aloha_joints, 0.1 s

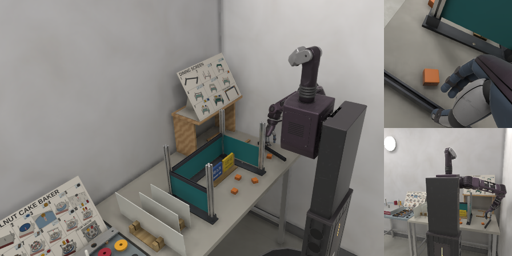R joints 61 66 -103 74 127 -53 -85, 367 -357 69, -25 -10 -96, 27 95 -17, 25, tips 12 20 105, 18 58 105, 3 58 105, -11 59 103, -23 60 92. Torso joints 794. Base. Camera -403 1174 1157, 59 -64 -50, -76 -65 -7
[1.068, 1.160, -1.800, 1.284, 2.222, -0.921, -1.480, 0.31, 0.012, 0.020, 0.105, 0.018, 0.058, 0.105, 0.003, 0.058, 0.105, -0.011, 0.059, 0.103, -0.023, 0.060, 0.092, 0.794, 0.000, 0.000, 0.000]

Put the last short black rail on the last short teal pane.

[1.062, 1.155, -1.799, 1.276, 2.226, -0.919, -1.486, 0.32, 0.013, 0.020, 0.105, 0.018, 0.058, 0.105, 0.003, 0.058, 0.105, -0.011, 0.059, 0.103, -0.024, 0.060, 0.092, 0.794, 0.000, 0.000, 0.000]
